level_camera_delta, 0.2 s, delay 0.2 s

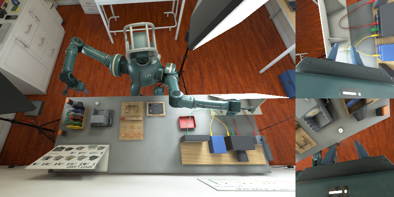R -533 906 443, 0 100 0, -97 0 24, 60. L 519 871 278, 47 86 22, -31 40 -86, 38. Base. Camera 1143, -4 92 38, 100 4 0

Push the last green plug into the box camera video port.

R500500500 L458484553513463496500
